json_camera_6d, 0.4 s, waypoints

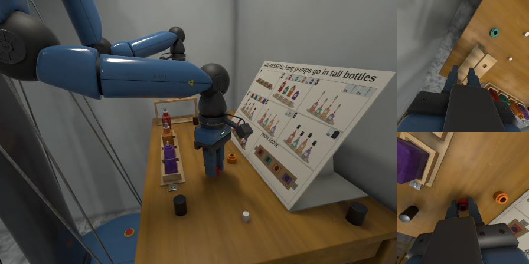R 43 95 497, 6 92 40, 60 -35 72, 26. L -83 -211 908, 6 92 40, 55 30 -78, 26. Base. Camera 315, -5 -92 -40
{"right": {"position": [0.043, 0.095, 0.497], "rotation": [-0.798, -0.197, 0.570, 0.600, -0.349, 0.719], "gripper": 0.026}, "left": {"position": [-0.083, -0.211, 0.908], "rotation": [0.835, -0.261, 0.485, 0.548, 0.304, -0.780], "gripper": 0.026}, "base": [0.000, 0.000, 0.000]}

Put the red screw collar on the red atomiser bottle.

{"right": {"position": [-0.004, 0.011, 0.529], "rotation": [-0.966, -0.054, 0.252, 0.252, -0.404, 0.880], "gripper": 0.001}, "left": {"position": [-0.083, -0.212, 0.908], "rotation": [0.835, -0.261, 0.485, 0.548, 0.303, -0.780], "gripper": 0.026}, "base": [0.000, 0.000, 0.000]}
